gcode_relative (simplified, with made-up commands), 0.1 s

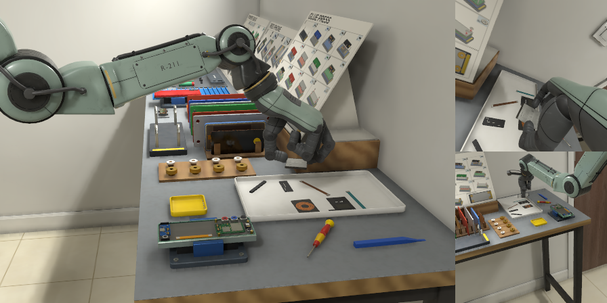R 756 -137 83, 5 5 -100, 73 -68 1, 21, tips 23 28 129, 23 83 131, 8 54 76, -13 52 67. Base. Camera 201 -787 425, 49 80 -35, 85 -52 0

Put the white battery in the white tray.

G91 G1 X18.9 Y4.3 Z1.5 A0.0 B0.0 C2.8 S5.7
